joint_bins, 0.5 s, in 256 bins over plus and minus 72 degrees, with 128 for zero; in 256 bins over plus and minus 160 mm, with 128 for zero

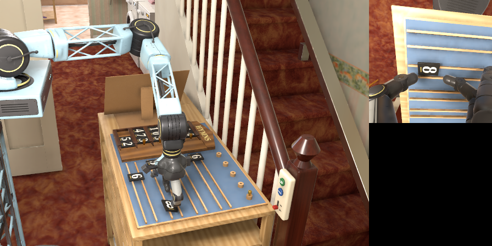R joints -24 89 -68 112 -82 -72 -7, 581 -251 57, 0 3 -100, -14 99 3, 57, tips 0 -41 165, 30 123 159, 0 39 167, -30 125 157. Torso joints 748. Camera 387 -1372 936, 18 87 -46, 98 -19 3

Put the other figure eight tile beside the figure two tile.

129 132 131 126 132 129 127 95 128 128 128 128 128 128 128 128 128 128 128 128 127
